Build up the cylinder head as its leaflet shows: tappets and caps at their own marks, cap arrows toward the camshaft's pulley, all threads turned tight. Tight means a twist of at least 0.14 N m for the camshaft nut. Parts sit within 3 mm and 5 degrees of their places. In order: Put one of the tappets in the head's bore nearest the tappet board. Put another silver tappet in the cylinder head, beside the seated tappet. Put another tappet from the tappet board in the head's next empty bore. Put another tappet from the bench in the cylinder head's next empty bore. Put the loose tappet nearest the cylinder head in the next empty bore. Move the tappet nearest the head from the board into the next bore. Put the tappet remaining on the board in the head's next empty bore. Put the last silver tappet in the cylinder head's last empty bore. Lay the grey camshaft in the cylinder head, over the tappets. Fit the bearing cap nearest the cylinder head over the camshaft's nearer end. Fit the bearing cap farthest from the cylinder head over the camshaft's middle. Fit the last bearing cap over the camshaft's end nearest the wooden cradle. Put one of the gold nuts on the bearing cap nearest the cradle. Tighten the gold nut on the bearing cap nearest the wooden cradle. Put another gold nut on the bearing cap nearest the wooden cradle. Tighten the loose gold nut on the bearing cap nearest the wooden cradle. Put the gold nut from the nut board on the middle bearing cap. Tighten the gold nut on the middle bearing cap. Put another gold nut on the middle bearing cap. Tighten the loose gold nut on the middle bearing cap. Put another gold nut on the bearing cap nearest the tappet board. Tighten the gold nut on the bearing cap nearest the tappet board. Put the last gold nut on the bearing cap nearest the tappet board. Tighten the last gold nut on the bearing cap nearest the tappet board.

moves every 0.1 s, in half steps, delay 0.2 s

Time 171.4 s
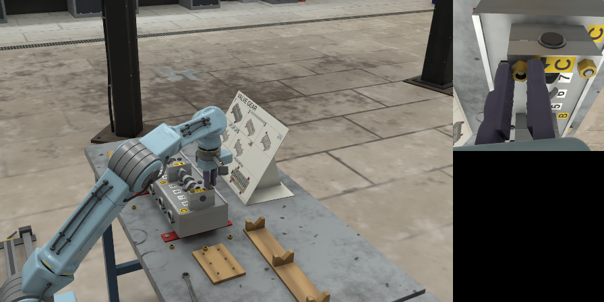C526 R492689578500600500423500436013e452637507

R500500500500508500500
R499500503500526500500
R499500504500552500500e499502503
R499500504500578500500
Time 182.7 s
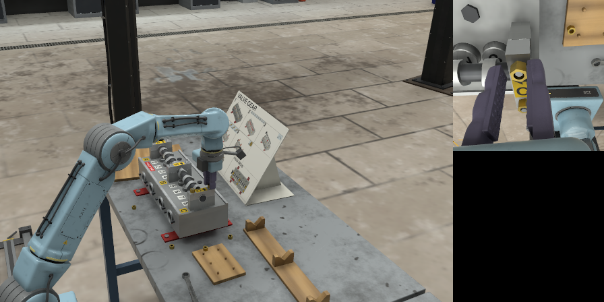C526 R494690577500600500558500418020e435632522

R506500498500448500500
R508500504500420500500
R504502507500402500500
R502500508501398502500
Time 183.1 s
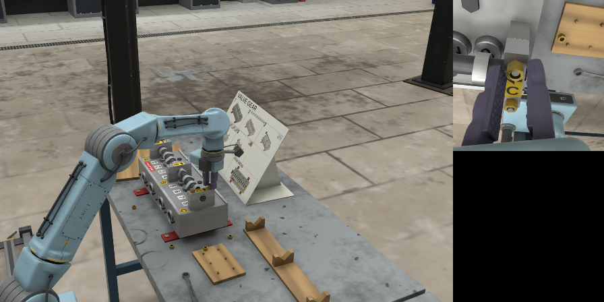C526 R495690577500600500579500438020e436633522

R500500508501398502500
R501502510500394500500
R499500509500392500500
R497500509501392502500e520508490
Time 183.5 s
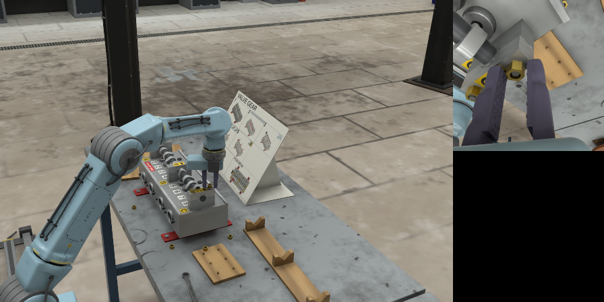C526 R495690579500600500599500511020e439634520

R494500508501392502500e519508488
R494500506500392500500e514504490
R491500505500392500500
R490500503501392502500
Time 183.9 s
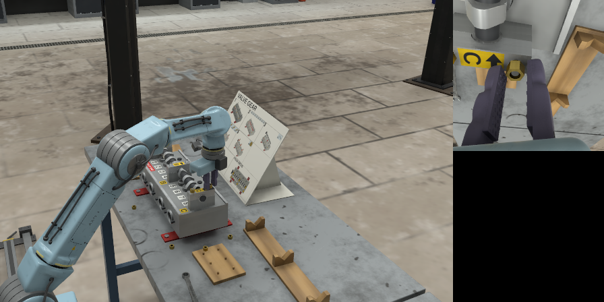C526 R495690581500600500560500580020e443635518

R490500501501390502500
R489500499500392500500
R491500499500394500500
R492500496501394502500
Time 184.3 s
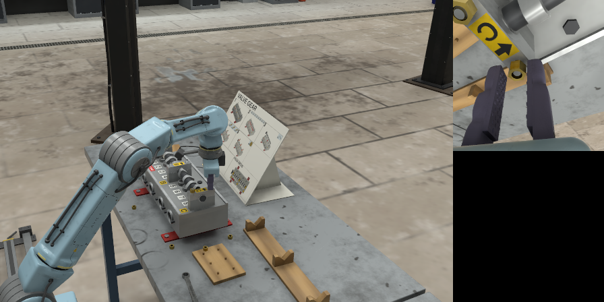C526 R493690581500600500482500598020e445636516

R494500494501398502500e514502479
R496500493502398499500
R495500491502396499500
R495500491501398502500
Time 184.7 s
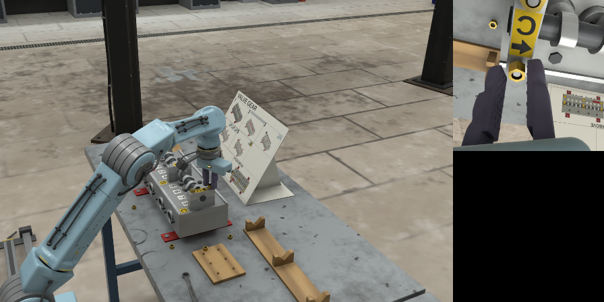C526 R491690580500600500417500556020e447636512

R500500492501398502500
R501500491500398500500
R502500493502396499500
R504500492503398501500e520508483
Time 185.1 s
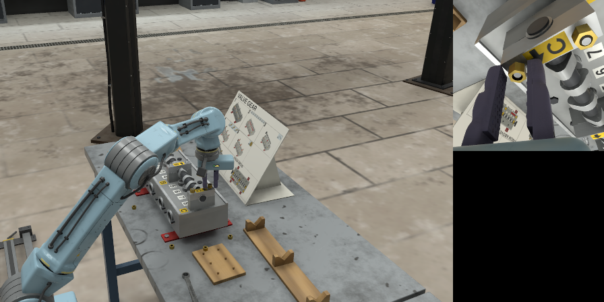C526 R491690578500600500402500481020e450636509

R506500494501402502500
R507500496500418500500e522514489
R505500503500442500500e517514495
R505500503500468500500
